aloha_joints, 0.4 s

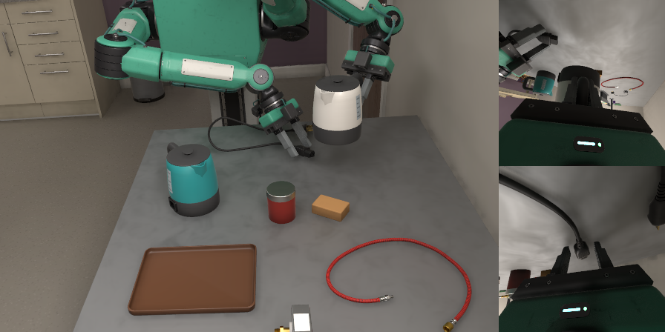R joints 93 -11 -103 93 -118 52 -122, 462 312 18, 29 52 -80, -86 51 2, 48. L joints 132 -10 116 126 93 84 42, 474 446 155, 58 -32 -75, 48 88 0, 18. Torso joints 544. Camera 1606 451 663, -83 -20 -51, -19 98 -8
[2.311, -0.170, 2.023, 2.203, 1.631, 1.462, 0.734, 0.16, 1.627, -0.193, -1.789, 1.616, -2.066, 0.908, -2.128, 0.43, 0.544]

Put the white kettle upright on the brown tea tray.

[2.307, -0.184, 2.049, 2.156, 1.638, 1.467, 0.757, 0.00, 1.659, -0.154, -1.769, 1.691, -2.066, 0.932, -2.101, 0.47, 0.543]
